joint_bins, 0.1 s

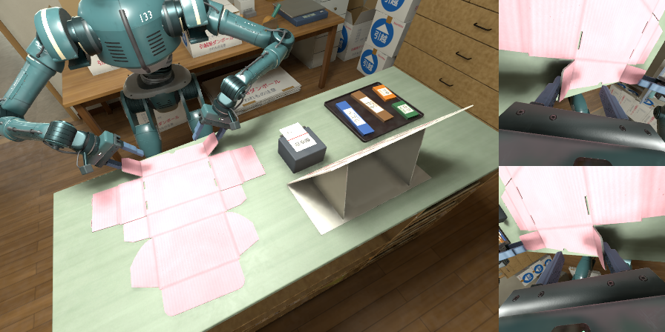R joints 43 53 -51 116 88 -73 -130, 390 -126 64, -2 57 -82, 0 -82 -57, 70. L joints 54 58 -66 118 92 -63 52, 386 128 63, 0 -57 -82, 2 -82 57, 70. Torso joints 352. Base. Camera 1021 106 695, -58 16 -80, 33 94 -6

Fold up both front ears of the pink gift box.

132 120 125 128 123 124 136 162 131 121 126 128 123 125 137 162 128 128 128 128
